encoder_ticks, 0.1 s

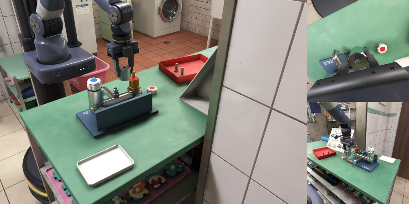R joints -16 36 87 1 58 19, 500 126 114, 0 1 -100, 6 100 1, 49. Torso joints 525. Base. Camera 1280 -358 552, -66 53 -54, 63 78 1
1870,2456,3033,2056,2703,2262,49,525,0,0,2048

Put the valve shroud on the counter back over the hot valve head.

1890,2453,2936,2054,2804,2244,39,525,0,0,2048
